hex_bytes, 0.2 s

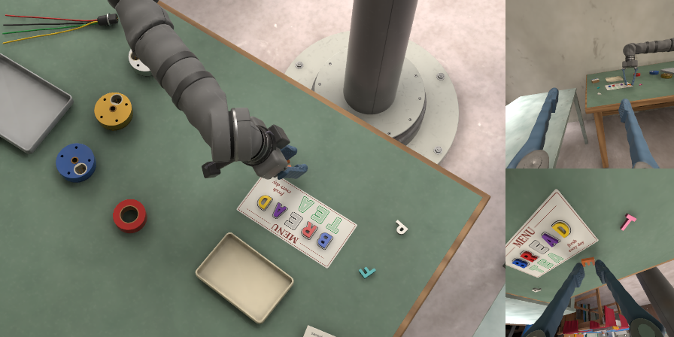R 14 1405 631, 40 89 21, -46 0 89, 23. L 482 1237 815, -59 7 -80, -75 32 58, 124. Camera 2265, -4 91 40, 100 4 0

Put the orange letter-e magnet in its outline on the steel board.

8367A47EA72A805659E42800800800800800800000
